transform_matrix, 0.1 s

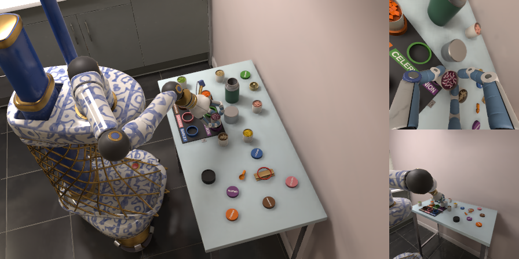R 511 61 814, 60 23 -76, 66 -68 32, 33, tips 0 -28 146, 14 8 142, -24 16 146. Camera 634 -973 2139, -12 58 -80, 99 13 -6
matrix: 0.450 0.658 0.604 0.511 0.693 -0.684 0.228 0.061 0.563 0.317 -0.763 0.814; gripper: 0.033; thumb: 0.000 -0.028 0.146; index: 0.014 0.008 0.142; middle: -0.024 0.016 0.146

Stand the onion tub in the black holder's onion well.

matrix: 0.450 0.658 0.604 0.510 0.691 -0.685 0.231 0.062 0.565 0.313 -0.763 0.806; gripper: 0.018; thumb: 0.000 -0.020 0.143; middle: -0.016 0.003 0.142
